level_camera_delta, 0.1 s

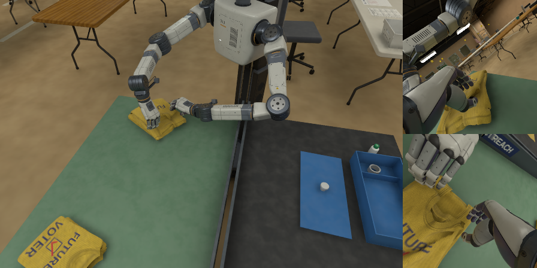R -261 887 965, -32 93 20, 71 37 -59, 36, tips 15 21 124, 21 72 125, 4 72 125, -13 73 122, -27 75 109. L -122 895 1058, -44 82 36, 63 57 -52, 30, tips 15 -24 124, 21 -69 125, 4 -69 125, -12 -70 121, -28 -71 110. Camera 1769, 0 71 70, 100 0 0

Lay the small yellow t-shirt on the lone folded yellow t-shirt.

R500502500500500500499t500500499i500500500m500500500r500500500l500500500 L500502501500500500501t500500499i500499500m500500500r500500500l500500500
